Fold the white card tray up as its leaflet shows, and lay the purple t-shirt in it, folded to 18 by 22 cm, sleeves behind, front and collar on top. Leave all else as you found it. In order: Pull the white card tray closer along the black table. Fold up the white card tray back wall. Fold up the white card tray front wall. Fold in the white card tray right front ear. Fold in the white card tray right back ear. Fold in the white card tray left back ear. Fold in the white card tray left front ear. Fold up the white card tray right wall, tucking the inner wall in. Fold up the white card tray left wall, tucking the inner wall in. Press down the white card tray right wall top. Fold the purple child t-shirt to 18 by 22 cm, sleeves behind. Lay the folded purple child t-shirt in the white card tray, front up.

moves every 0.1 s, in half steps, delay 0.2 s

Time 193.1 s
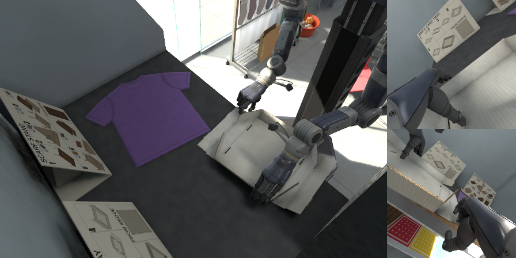C555 R544747446467589469434454440029t516517607i516577608m506544574r490540566l479539559e605695550 L551738358482597481568526568096t515513623i521396625m504394625r488393622l472397603e646716420

hold
hold
hold
L502504500
L500508498
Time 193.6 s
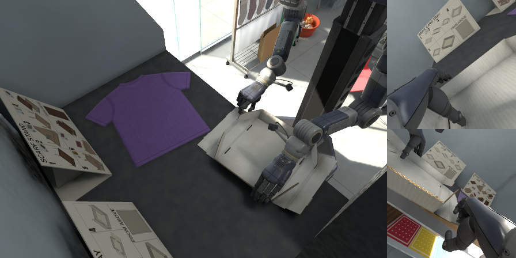C555 R544747446467589469434454440029t516517607i516577608m506544574r490540566l479539559e605696549 L550737358482597481568526568096t515513623i521396625m504394625r488393622l472397603e645716420

L500510498
L500512498
L500514500t500498501
L502516500
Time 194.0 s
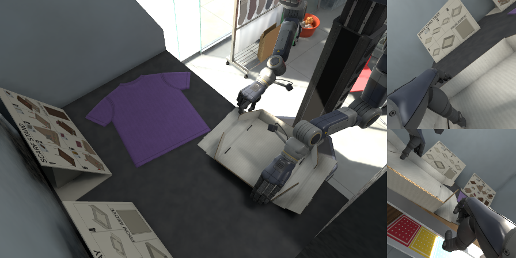C555 R544747446467589469434454440029t516517607i516577608m506544574r490540566l479539559e605696549 L550738358481596481568526568096t515514622i521396625m504394625r488393622l472397603e645716419

L502518500t501496501
L502520500t501495502
hold
Lt501494502
